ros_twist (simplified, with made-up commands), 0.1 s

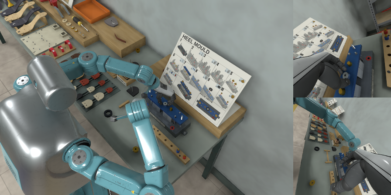R 371 -236 292, 0 0 -100, 71 71 0, 66, tips 15 7 125, 24 87 126, 6 88 125. L 614 -157 113, 1 0 -100, -76 65 -1, 24, tips 14 -26 125, 24 -65 126, 6 -66 126. Base. Camera 2 -719 1176, 41 48 -78, 75 -66 -1

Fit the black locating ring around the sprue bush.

right_twist: {linear: {x: 0.000, y: 0.000, z: 0.000}, angular: {x: 0.00, y: 0.00, z: 0.00}}
right_gripper: {position: 0.067}
right_thumb: {thumb_x: 0.000, thumb_y: 0.000, thumb_z: 0.000}
right_index: {index_x: 0.000, index_y: 0.000, index_z: 0.000}
right_middle: {middle_x: 0.000, middle_y: 0.000, middle_z: 0.000}
left_twist: {linear: {x: -0.027, y: 0.038, z: 0.112}, angular: {x: 0.00, y: 0.00, z: 0.00}}
left_gripper: {position: 0.047}
left_thumb: {thumb_x: 0.005, thumb_y: 0.027, thumb_z: 0.000}
left_index: {index_x: 0.000, index_y: -0.035, index_z: 0.000}
left_middle: {middle_x: 0.000, middle_y: -0.030, middle_z: 0.000}
cmd_vel: {linear: {x: 0.000, y: 0.000}, angular: {z: 0.00}}
